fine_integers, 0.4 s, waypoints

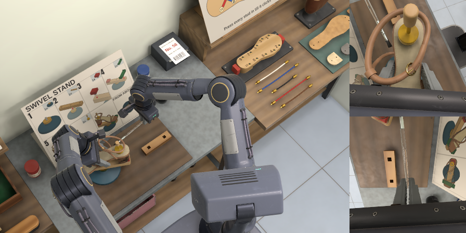R 555 -184 946, -1 -1 -100, 100 8 -1, 4. L 529 11 926, -23 -45 -87, -89 45 0, 51. Base. Camera -161 325 2590, 35 -32 -88, -62 -78 4
55547,-18393,94570,21275,23111,-227,413,52858,1124,92644,13989,-22751,3758,5090,0,0,0

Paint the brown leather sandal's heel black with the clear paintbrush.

53303,-19131,94573,21268,23114,-76,0,52840,1105,92590,13979,-22737,3767,3312,13,-9,0
